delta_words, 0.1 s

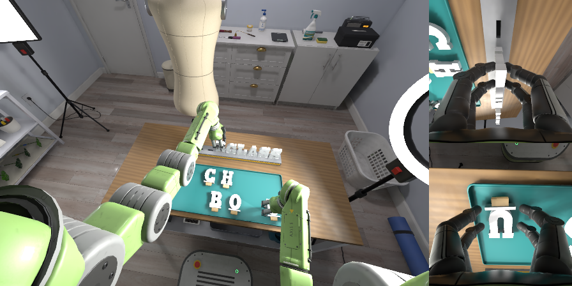R 271 810 230, 1 100 6, -99 1 10, 65, tips 18 -40 147, 18 41 147, -18 40 146, -18 -40 147. L 35 735 562, 26 97 5, 13 -8 99, 9, tips 18 11 145, 18 -14 145, -18 -14 145, -18 11 145. Base. Camera 838, 0 79 61, 100 0 0

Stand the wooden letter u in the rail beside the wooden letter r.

R right 1 down 3 tipaway 0 close 1t500500500i500500500m500500500r500500500 L right 1 down 6 tipaway 0 close 9t500470480i500543469m500543470r500458469 B500500500
